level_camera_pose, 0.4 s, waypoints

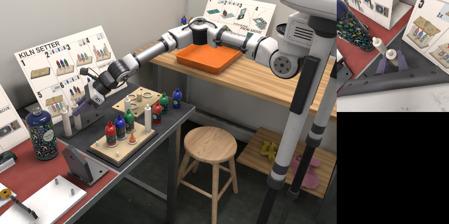R -329 674 980, -73 64 -22, -29 0 96, 23. Camera 1564, 1 57 82, 100 -3 0
R418669495427564478471500596023

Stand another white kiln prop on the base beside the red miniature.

R419659494426564479473500596000
